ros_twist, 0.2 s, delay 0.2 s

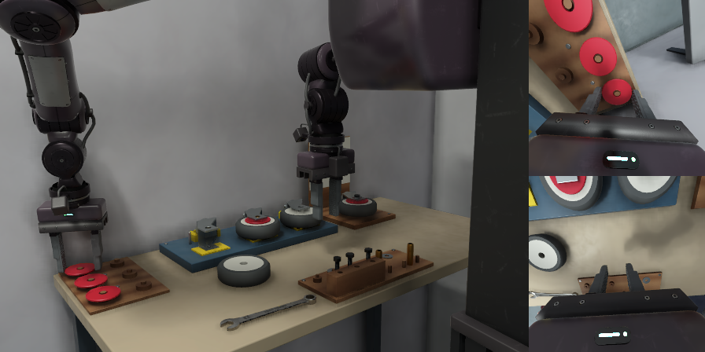R 346 -5 937, 1 0 -100, 16 -99 0, 32. L 492 446 867, 7 -3 -100, 35 94 0, 55. Base. Camera -447 506 1202, 88 -42 -20, -44 -90 -3

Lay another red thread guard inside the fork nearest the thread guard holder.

right_twist: {linear: {x: -0.153, y: -0.089, z: -0.056}, angular: {x: 0.00, y: 0.00, z: 0.00}}
right_gripper: {position: 0.032}
left_twist: {linear: {x: 0.000, y: 0.000, z: 0.000}, angular: {x: 0.00, y: 0.00, z: 0.00}}
left_gripper: {position: 0.050}
cmd_vel: {linear: {x: 0.000, y: 0.000}, angular: {z: 0.00}}
